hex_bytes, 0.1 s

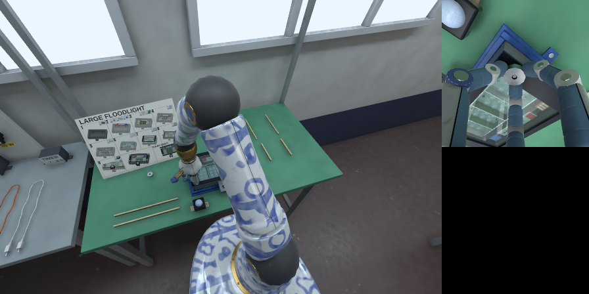R -122 722 422, 0 100 0, -45 0 89, 20, tips 0 -19 147, 15 9 147, -15 9 146. Base. Camera 1606, 0 77 64, 100 0 0

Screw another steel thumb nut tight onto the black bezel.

8008008008027FFAD6F67800800800800800800800800800800800800
